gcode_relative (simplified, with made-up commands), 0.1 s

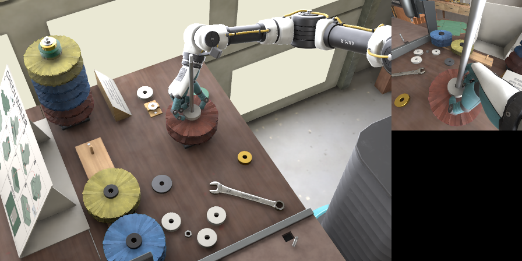R 480 -453 100, -10 49 -87, 98 22 1, 34, tips 16 13 112, 15 81 113, 6 43 69, -10 41 60, -22 40 54. Base. Camera 853 365 1242, -25 -54 -81, -90 43 0

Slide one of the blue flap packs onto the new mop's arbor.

G91 G1 X0.0 Y0.0 Z0.0 A0.0 B0.0 C0.0 S36.0
